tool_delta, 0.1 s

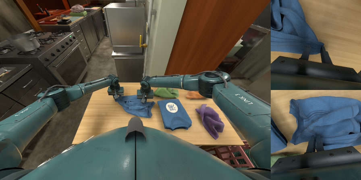R 66 582 387, 0 100 -1, -100 0 0, 5. L -141 599 431, 0 100 0, -100 0 1, 33. Base. Head 0 49. Camera 1415, 0 75 66, 100 0 0

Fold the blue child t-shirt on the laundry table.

R500500500500500500502 L500500503500500500499 E500500
